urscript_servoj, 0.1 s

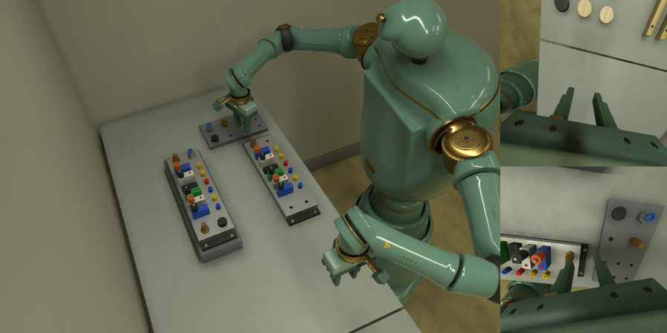R joints 76 53 -69 102 116 -117 58, 495 -291 908, 0 0 -100, 45 -89 0, 36. L joints 78 73 -61 116 132 -125 2, 424 367 982, 0 0 -100, 99 11 0, 36. Torso joints 291. Camera 722 759 1920, -15 -64 -75, -96 28 -5
servoj([1.3273, 0.9323, -1.1983, 1.7788, 2.0330, -2.0388, 1.0114]) # right
rq_move(171) # right
servoj([1.3625, 1.2697, -1.0684, 2.0218, 2.3007, -2.1801, 0.0286]) # left
rq_move(172) # left
set_torso([0.291])

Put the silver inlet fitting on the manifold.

servoj([1.3077, 0.9298, -1.1669, 1.7508, 2.0197, -2.0484, 0.8169]) # right
